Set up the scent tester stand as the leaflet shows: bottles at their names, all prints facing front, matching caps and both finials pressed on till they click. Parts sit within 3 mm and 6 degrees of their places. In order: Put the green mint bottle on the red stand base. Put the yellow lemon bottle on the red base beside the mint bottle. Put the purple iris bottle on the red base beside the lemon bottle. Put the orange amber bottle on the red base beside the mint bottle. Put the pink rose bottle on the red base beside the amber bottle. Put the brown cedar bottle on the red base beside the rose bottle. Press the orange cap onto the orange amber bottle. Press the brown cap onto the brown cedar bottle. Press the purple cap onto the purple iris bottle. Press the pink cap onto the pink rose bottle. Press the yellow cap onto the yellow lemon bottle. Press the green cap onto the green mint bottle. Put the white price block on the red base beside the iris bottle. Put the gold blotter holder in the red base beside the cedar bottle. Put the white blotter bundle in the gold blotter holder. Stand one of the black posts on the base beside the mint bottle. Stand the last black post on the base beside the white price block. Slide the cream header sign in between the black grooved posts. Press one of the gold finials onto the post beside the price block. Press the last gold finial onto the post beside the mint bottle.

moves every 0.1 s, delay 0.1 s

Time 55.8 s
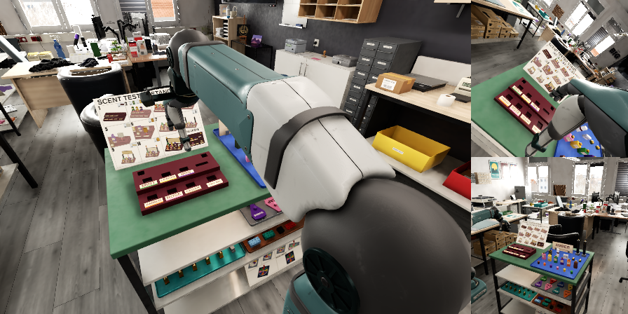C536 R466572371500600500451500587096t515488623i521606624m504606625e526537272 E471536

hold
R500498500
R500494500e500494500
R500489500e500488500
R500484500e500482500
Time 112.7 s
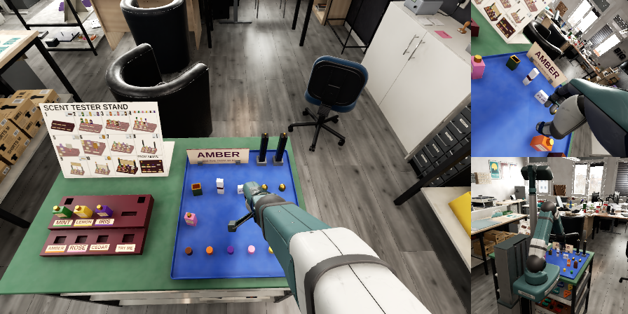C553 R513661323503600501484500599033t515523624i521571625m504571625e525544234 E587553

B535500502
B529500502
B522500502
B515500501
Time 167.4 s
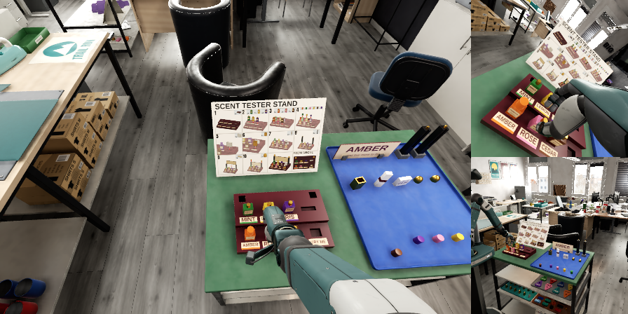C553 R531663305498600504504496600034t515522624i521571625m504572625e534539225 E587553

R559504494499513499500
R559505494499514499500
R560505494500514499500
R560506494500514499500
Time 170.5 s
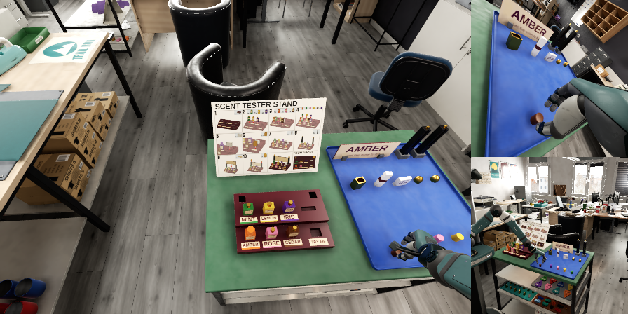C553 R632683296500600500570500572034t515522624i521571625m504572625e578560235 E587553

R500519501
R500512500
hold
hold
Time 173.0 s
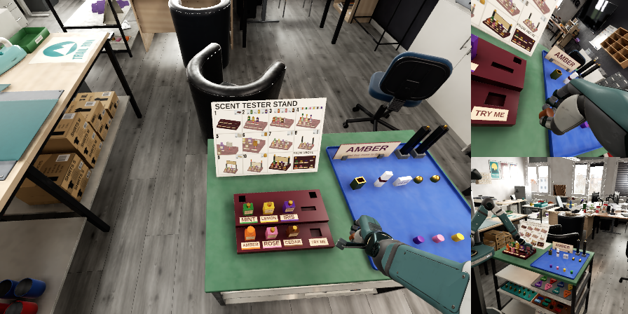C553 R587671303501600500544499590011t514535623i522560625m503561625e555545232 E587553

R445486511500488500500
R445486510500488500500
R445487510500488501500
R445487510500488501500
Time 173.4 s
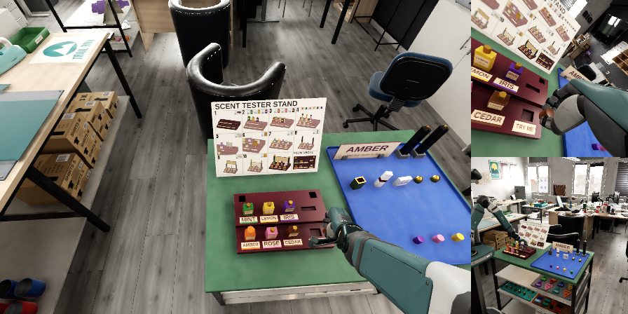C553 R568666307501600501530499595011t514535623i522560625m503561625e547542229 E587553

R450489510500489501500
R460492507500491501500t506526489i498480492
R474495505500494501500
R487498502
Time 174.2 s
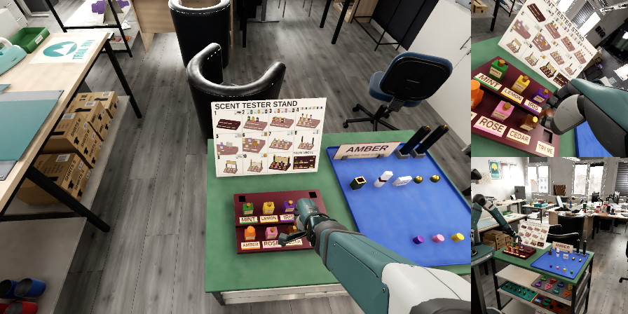C553 R548662310500600500516500599011t515535623i521561625m503561625e539540227 E587553

R498501498503499499500
R498502498505499499500
R498502498505499499500
R498505498504499499500
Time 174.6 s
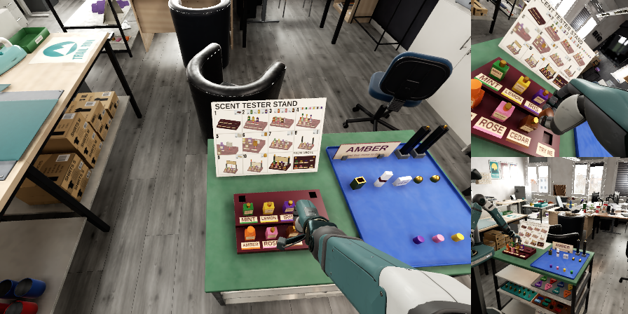C553 R548662310501600505514495599011t515535623i521561625m503561625e539540227 E587553

R499509499
R500511500
R500510500
R500507500
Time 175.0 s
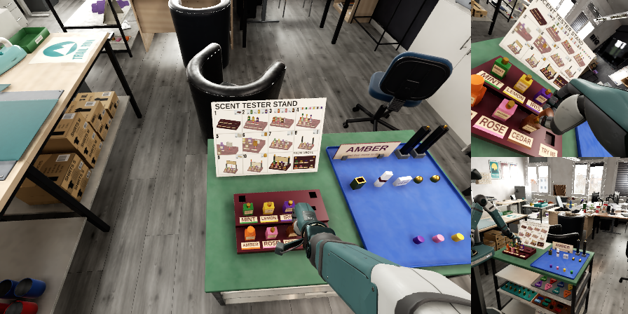C553 R547666310502600508514492599011t515535623i521561625m503561625e539541229 E587553

hold
Rt504526489i499479491
hold
hold
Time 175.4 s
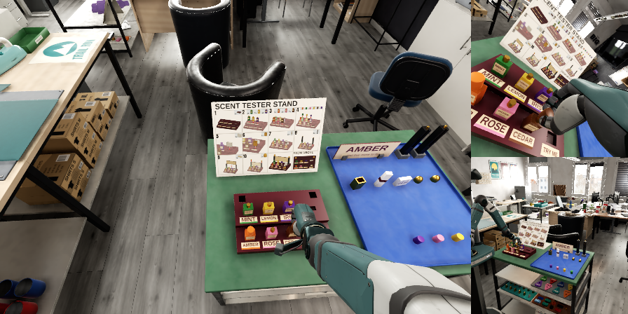C553 R547667310502600508514492599011t515535623i522560625m503561625e539542231 E587553

R500501499
R500503499
R500505499
R500506500
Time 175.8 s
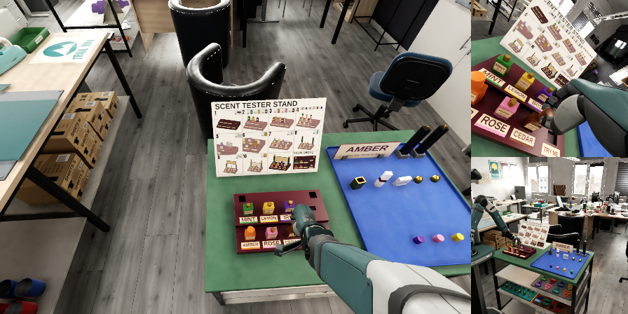C553 R547668310502600508514492599010t514535623i523560625m503561625e539542232 E587553

R500506500
R500506500
R500506500
R500506500
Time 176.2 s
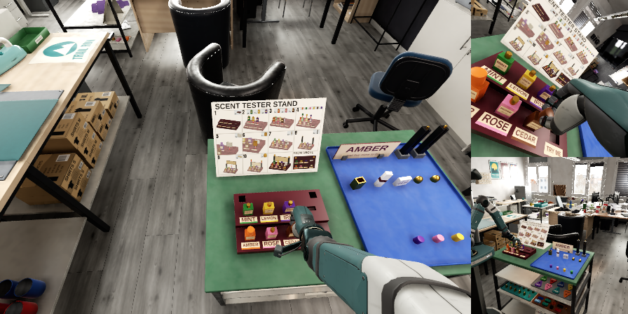C553 R547671310502600508514492599010t514535623i523560625m503561625e540544234 E587553

R500506499
R500506499
R500508499
R500510500
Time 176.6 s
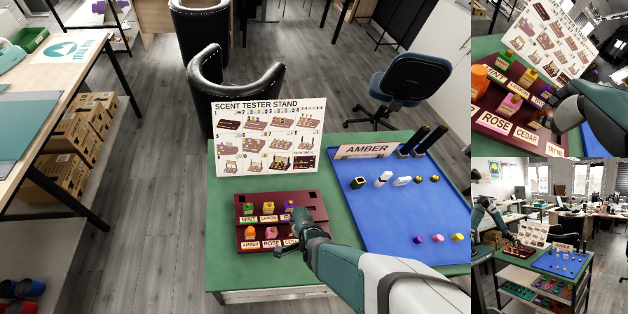C553 R547672310502600508514492599010t514535623i523560625m503560624e540544235 E587553

R500511500
Ri497482493
R500510499
R500501501
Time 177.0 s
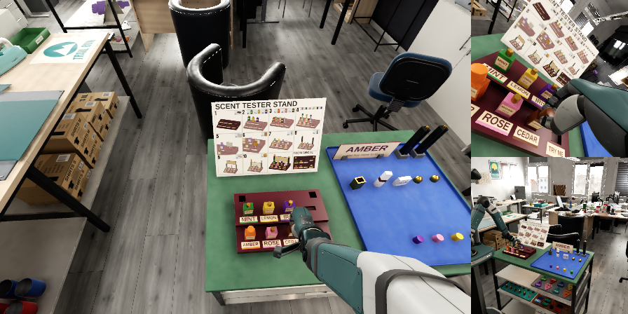C553 R548672311502600509514491599010t514534623i521560625m503560624e540545236 E587553

hold
R501502500
hold
hold
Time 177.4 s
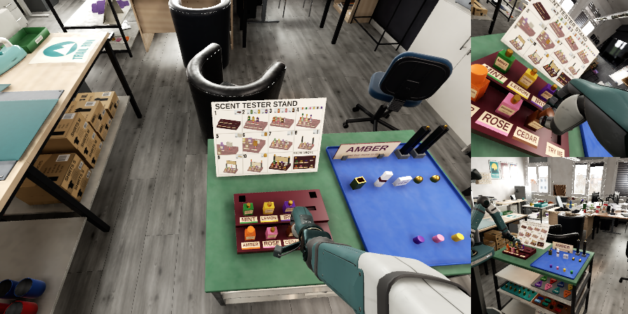C553 R547672310502600508514492599011t515534623i521560625m503560624e540544235 E587553

R500502500500500500500
R500502499t502517494i500488496m501495498
R500501499499500500500t500503499i500498499m500499499
Rt500498500i500502500m500502500
R500500500t500496500i499504500m500504500
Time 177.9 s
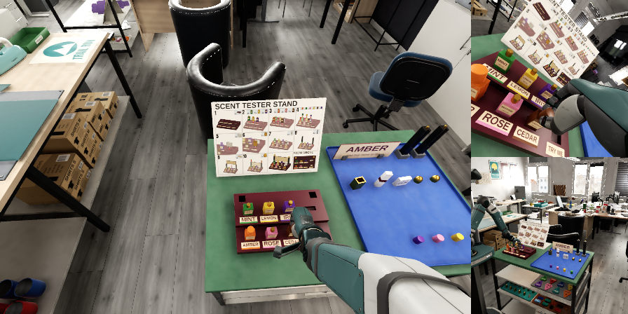C553 R547672310502600508514492599012t514534623i522561625m503561625e540544235 E587553

R500495499t500492500i499508500m500508500
R501483499t501489501i500510500m501511501
R509476499500502500500t501492501i500507500m501507501
R529481499500506500500i500503500m501502501
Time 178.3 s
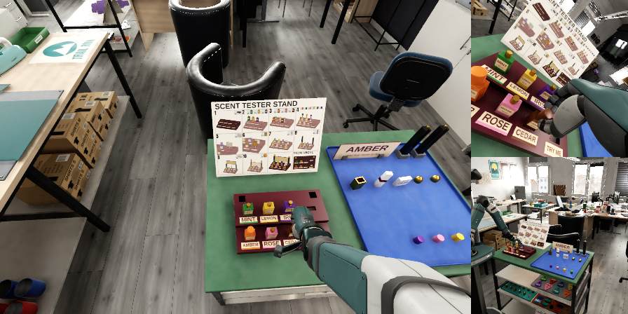C553 R547669310502600507514493599028t514526624i521569625m503569625e540543232 E587553

R546492499499510500500t500499500
R555501499499512500500m500499500
R556505498499513500500
R557508498499513500500
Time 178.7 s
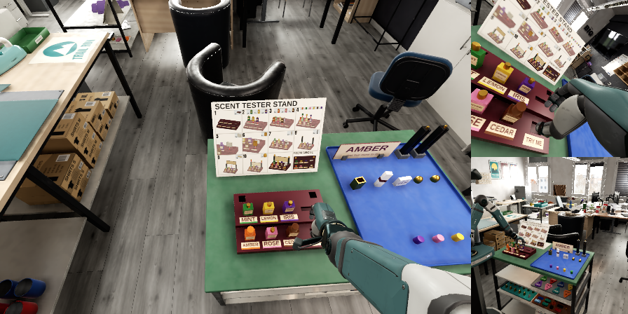C553 R566665309503600506528494596034t515522624i521572625m504571626e546542229 E587553

R557509498499512500500
R558510497499511500500
R558510497499511500500
R558509496499511500500
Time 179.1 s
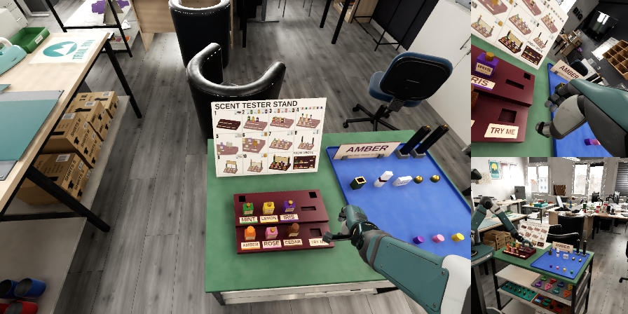C553 R585668309503600504542495591034t515522624i521572625m504571626e553545232 E587553

R557509496499510500500
R558509497499510500500
R557510497499510500500
R557510497499509500500
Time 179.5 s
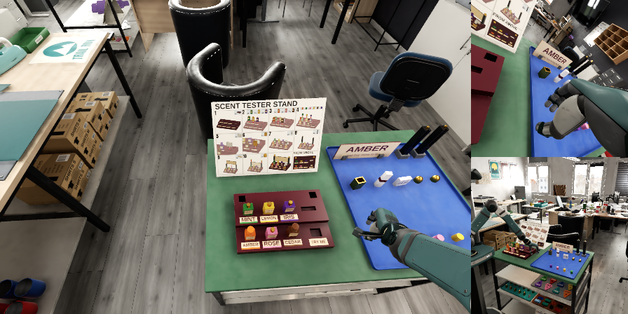C553 R611672308502600502556498583034t515522624i521572625m504571626e567553236 E587553

R557509497500509500500
R556509497500509500500
R556509497499508500500
R556509497499507500500
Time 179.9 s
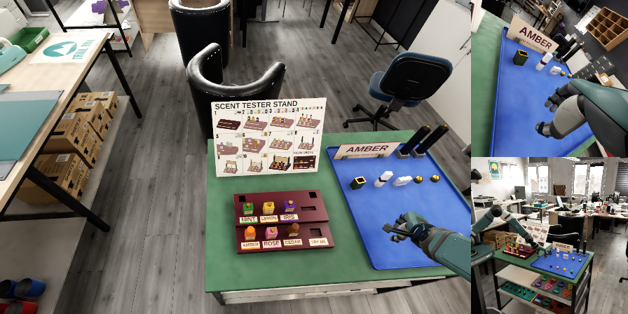C553 R631676307501600501565499576034t515522624i521572625m504571626e575559237 E587553

R551509497500507500500
R541507497500506500500
R528504497
R514502498
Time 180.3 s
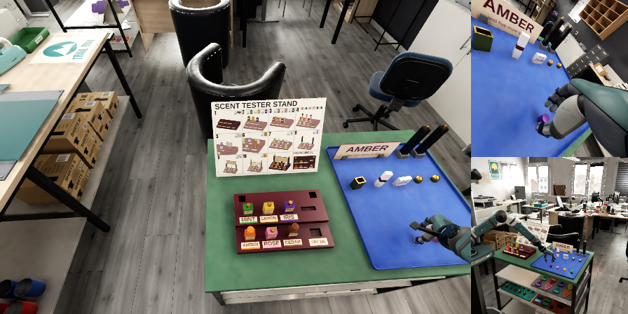C553 R651679307500600500572501569034t515522624i521572625m504571626e585569238 E587553

hold
hold
hold
R500508500
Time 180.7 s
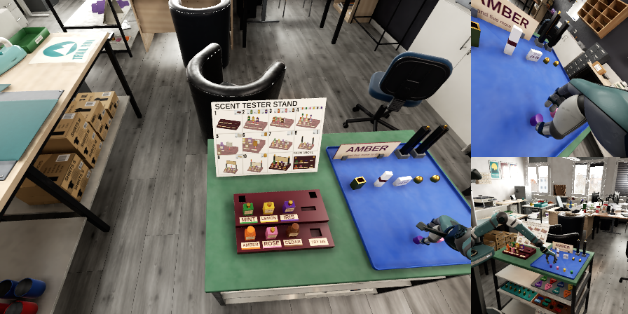C553 R655680306500600499573500568034t515522624i521572625m504571626e586571238 E587553

R500516500
R500521500
R500519500
R499511500
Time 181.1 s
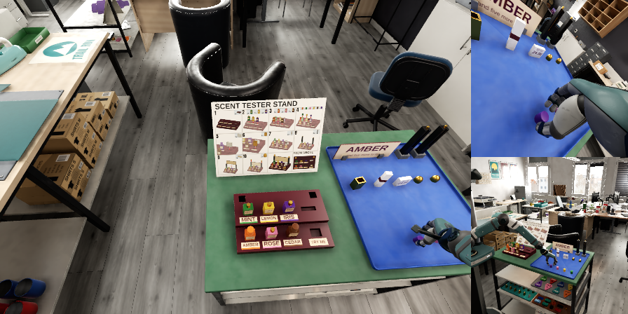C553 R655686306500600499573500568034t515522624i521572625m504571626e588574239 E587553

R499504500
hold
hold
Rt500511500i500488500m500488500
Rm500487500
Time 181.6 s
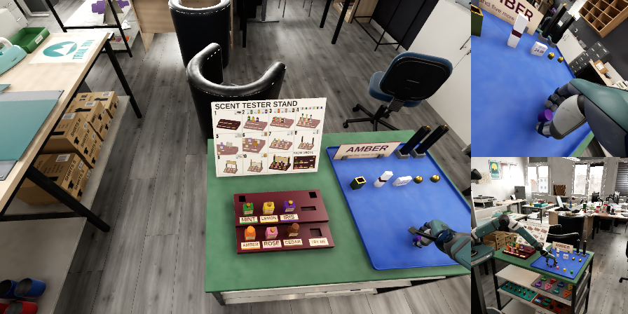C553 R655688306500600500573500568033t515522624i521571625m504571626e588576240 E587553

Rt500511500i500487500m500488500
Rt500503500i500494500m500494499
Rt500505498i500497498m500497498
Rt502517494i500491496m501495497
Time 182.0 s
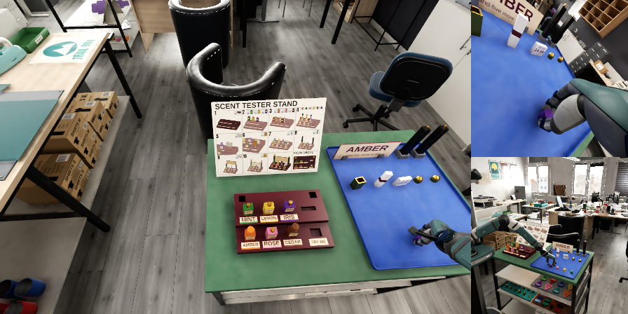C553 R655688306500600500573500568015t515530625i521559626m504559626e588576240 E587553

Rt503528488i499484492m501492495
Rt503529488i499483493m501490495
R498494500t503528488i499482492m500488495
R492483501t502521492i499486495m500490496
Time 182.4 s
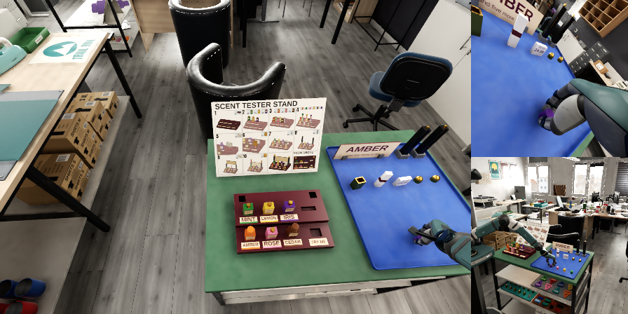C553 R655688306500600500573500568011t516533623i521559625m504560625e588576240 E587553

R479477504500497500500t501519493i499487495m501491496
R463480508500494500500
R451485511500493500500
R447487512500492501500t502522492i499485495m500490496
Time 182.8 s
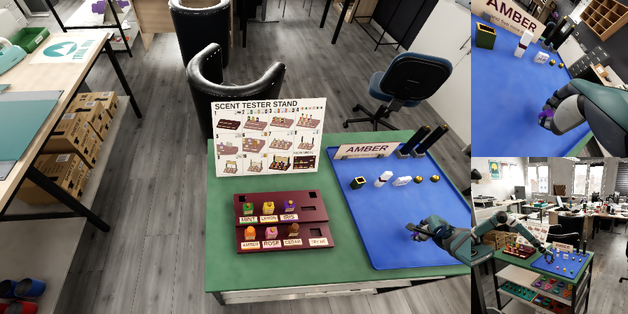C553 R644680309501600500569499572012t516533624i521559625m504560625e580566239 E587553

R445486512499491501500t502525490i499483493m500489495
R445486512499491501500t503528488i499482492m500488495
R445486513500491500500
R445487513500490500500
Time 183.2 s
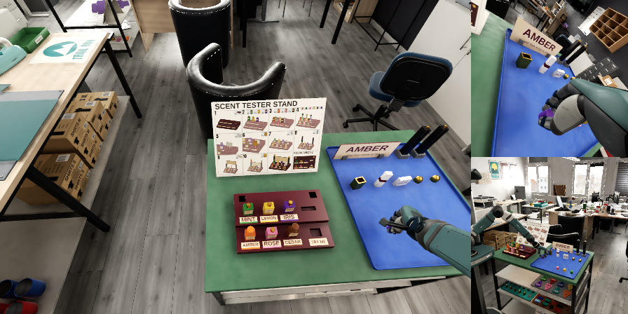C553 R625675313500600500561500579011t516533624i521558625m503559625e572559239 E587553

R445487513500490500500
R445487513500490501500
R445486513499490501500
R445486513499490501500
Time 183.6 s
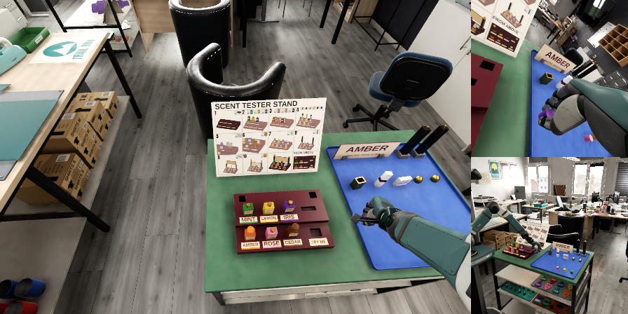C553 R600669318501600500547500588011t516533624i521558625m503559626e559551238 E587553

R444487513500490501500
R444486513500489500500
R444487512500489500500
R445487512500489500500
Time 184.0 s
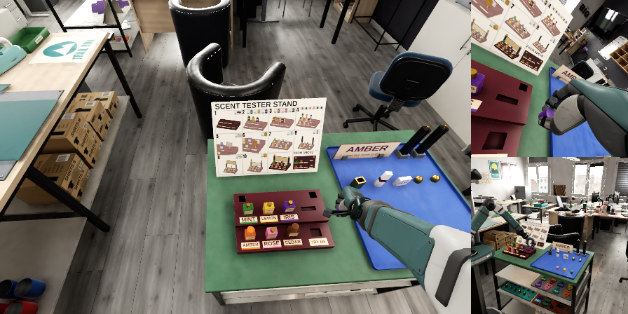C553 R581664322501600500535500594011t516533624i521558625m503559626e552548237 E587553

R444487513500489501500
R444488513500489501500
R450490511500490501500
R459493508500492500500
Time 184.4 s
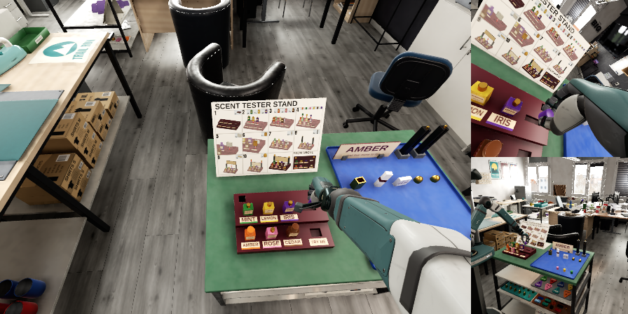C553 R556659328501600500518500598011t516533624i521558625m503559626e541545236 E587553

R473496506500495500500
R487499503
R495500501
hold
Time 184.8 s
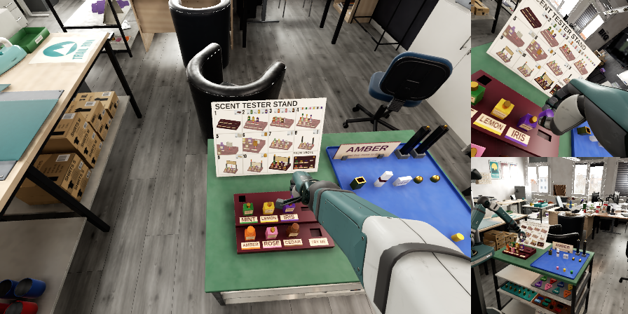C553 R547657330501600500512500599011t516533624i521558625m503559626e539545236 E587553

R499500500500500500500
hold
hold
R499500499502498499500t502528488m502488494
R498501498504496497500
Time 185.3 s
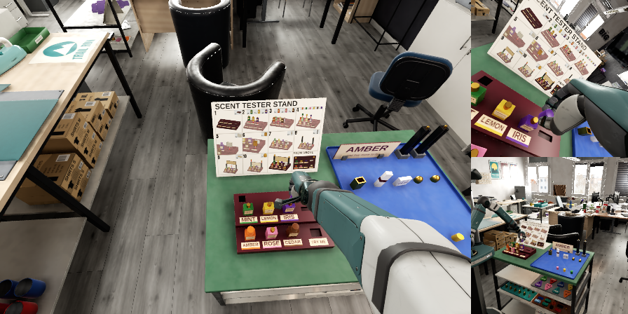C553 R547657330500600500512500599011t516533624i521558625m503559626e539545236 E587553

R497501498504495496500
R497502499504495496500
R498506500
R499511499t501522492i499487495m500490495
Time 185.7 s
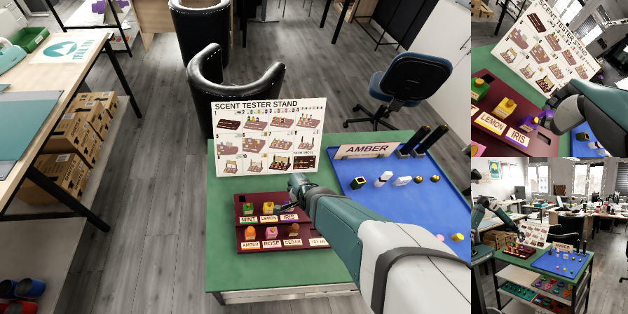C553 R546658330506600506505494600011t516533624i521558625m505559626e538545236 E587553

R500511499t500519493i499489496m500491496
R500508500
R500504500t501520493
hold
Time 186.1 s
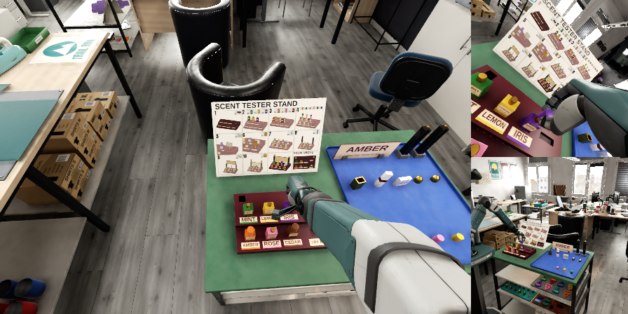C553 R546662330506600506505494600012t515532624i522558625m504560626e539546238 E587553

hold
hold
R500501500
R500503500
R500505500
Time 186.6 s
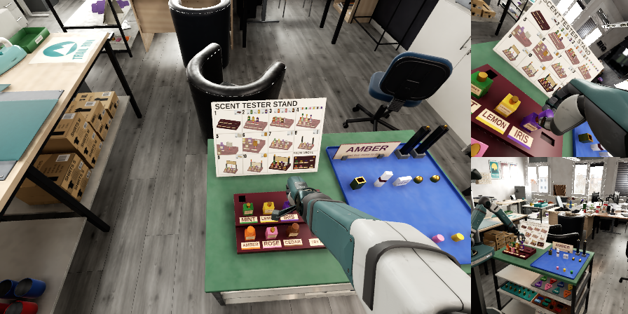C553 R546663330506600506505494600012t515532624i521558625m504560626e539547238 E587553

R500506499
R500505499
R500505500
R500505500
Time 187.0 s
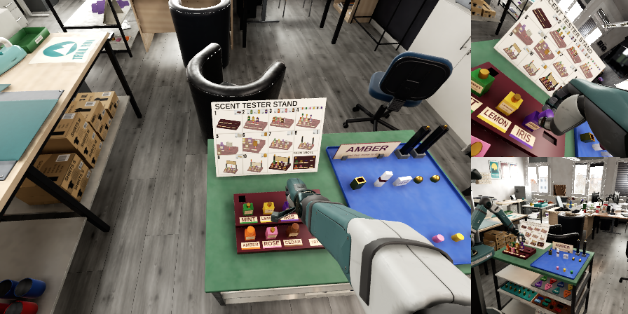C553 R546665330506600506505494600012t515532624i521558625m504560626e539548240 E587553

R500506500
R500506500
R500506499
R500508499t502523492i499486495m501489495
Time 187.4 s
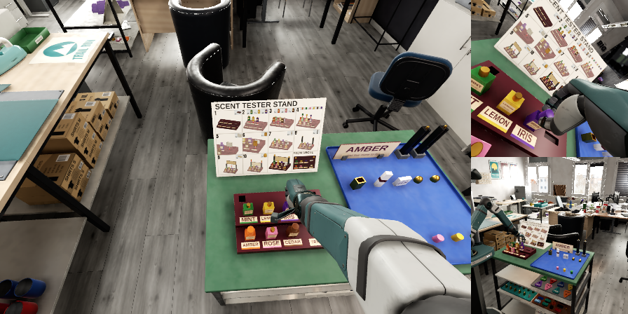C553 R546667330506600506505494600012t515532624i521558625m504560626e539549241 E587553

R500510500t503526490i499484494m501488495
R500511500t503529488i498483492m500488494
Ri498483492m500489495
R500510499
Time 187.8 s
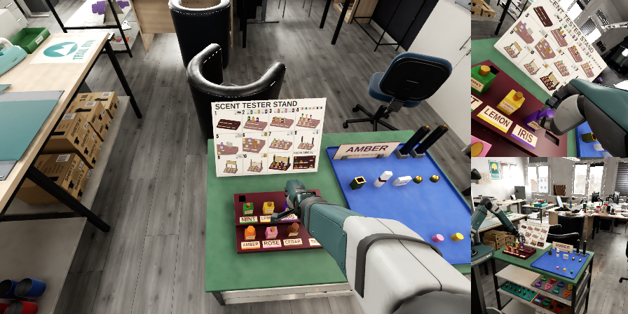C553 R546667331506600507505493600011t515532624i521557624m504559625e539549242 E587553

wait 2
R500507499t502518494i499490496m500493498
R500504499t500503499i500498499m500499499
R500502499t500498500i500502500m500502500
R500498499t500496500i500503500m500504500
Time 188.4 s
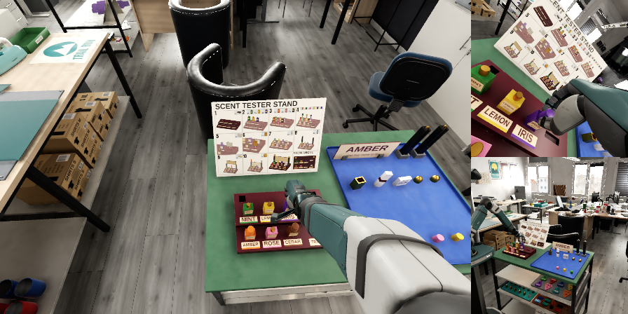C553 R546667330506600506505493600012t516531624i522558624m504559625e539549242 E587553

R500485499t500493500i500508500m500509500
R505473499500501500500t499490500i500513500m500511500
R524476496500505500500t500494500i499510501m500508500
R544488492500510501500t500498500i499505501m500503500
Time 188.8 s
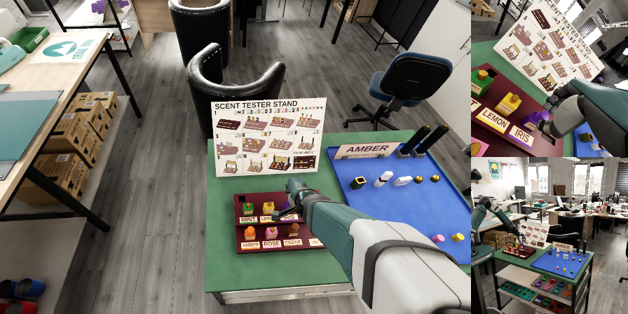C553 R548660329506600506506494600031t515523624i522568625m504570625e540545236 E587553

R556500491499512501500
R559506490499513501500
R560509489499513501500
R560510489499513501500
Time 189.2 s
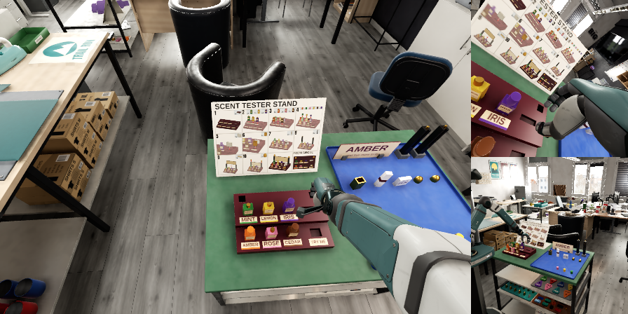C553 R566660326505600504521495598034t515522624i521571625m504571625e545546235 E587553

R561511489500512500500
R561511489500512500500
R560511489500512500500
R560511488499512501500
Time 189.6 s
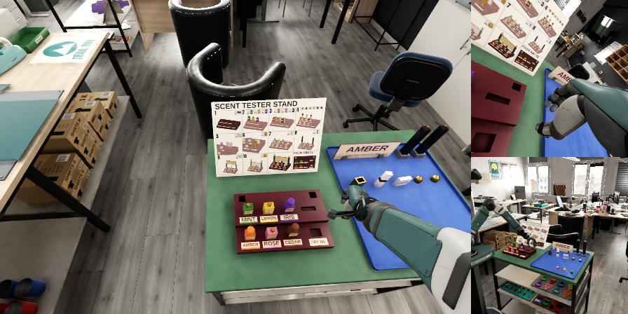C553 R590664322504600503538496592034t515522624i521571625m504571625e555549237 E587553

R560511488499511501500
R560510489500511500500
R560510489500511500500
R560511488500511500500
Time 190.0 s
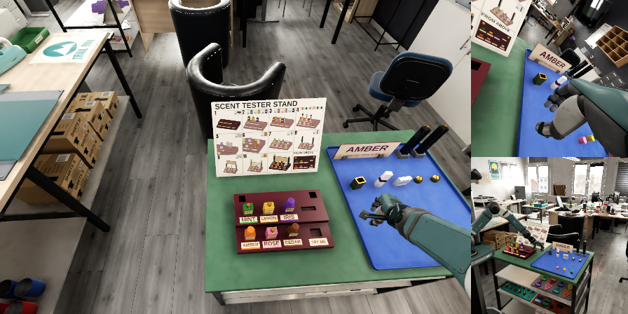C553 R614669318503600501553498585034t515522624i521571625m504571625e566555238 E587553

R560511488500510500500
R560511488500510500500
R559511488500510500500
R559511489500509500500
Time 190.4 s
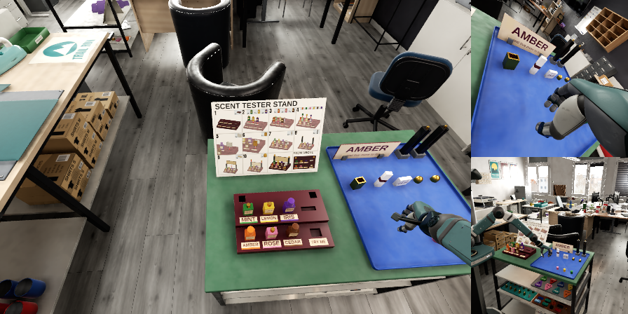C553 R639673313502600500565499576034t515522624i521571625m504571625e578563239 E587553

R559510489500509500500
R557510489500508500500
R547508490500507500500
R535506493500505500500
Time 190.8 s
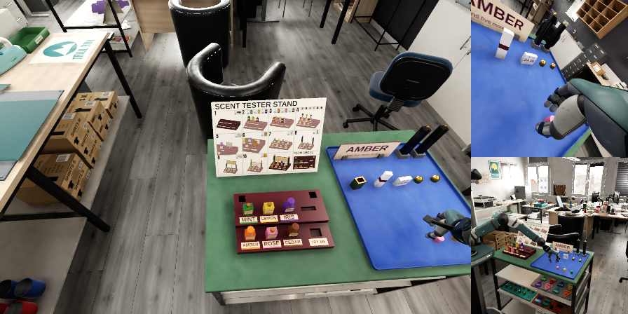C553 R662678309500600500574500567034t515522624i521571625m504571625e589575239 E587553

R519503496
R508501498
hold
R500500499
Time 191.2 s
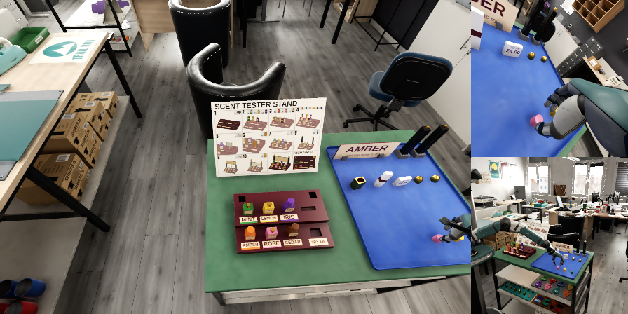C553 R672679307500600500577500564034t515522624i521571625m504571625e593582238 E587553

R500502499
R500509499
R500517500
R500521500
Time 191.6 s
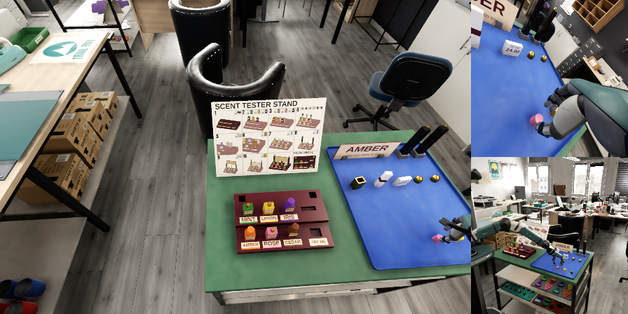C553 R672682307500600500577500564034t515522624i521571625m504571625e594584239 E587553

R500518500
R499511499
hold
R500501500
